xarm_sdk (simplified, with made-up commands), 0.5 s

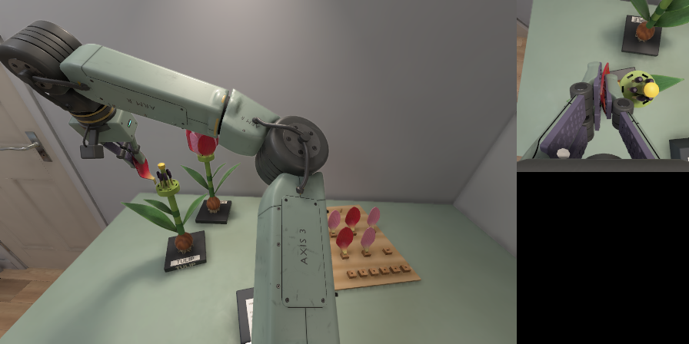R 585 417 371, 46 18 -87, 32 -95 -2, 2. Base. Head 14 31. Camera 243 22 590, 83 21 -52, 24 -97 0
arm.set_servo_cartesian([585.5, 417.2, 370.8, -178.5, -29.7, 18.2])
arm.set_gripper_position(16)
base.move(0.0, 0.0, 0.0)
head.move(14.0, 31.4)

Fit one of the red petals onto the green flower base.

arm.set_servo_cartesian([588.6, 410.1, 369.9, -179.0, -25.3, 18.4])
arm.set_gripper_position(0)
base.move(-0.1, 0.0, 0.0)
head.move(13.8, 31.5)
